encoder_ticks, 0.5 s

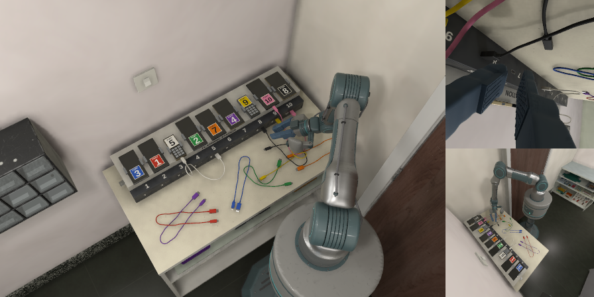R joints 44 70 97 -102 -57 18, 534 -209 873, 54 62 -57, -74 67 4, 16. Torso joints 346. Base. Camera -120 429 2403, 42 -24 -88, -55 -84 -3
2553,2844,3156,888,1400,2249,16,346,0,0,2048

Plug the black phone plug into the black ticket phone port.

2541,2960,2891,580,1202,2405,16,346,0,0,2048
